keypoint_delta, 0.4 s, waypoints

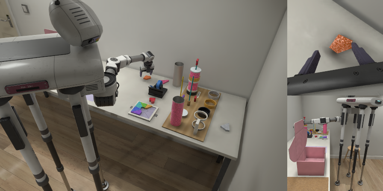R 23 949 1532, -11 94 32, 94 -1 33, 81. Base. Camera 1003, 0 61 79, 100 0 0

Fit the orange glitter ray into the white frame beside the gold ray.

R513506512494496503494499505
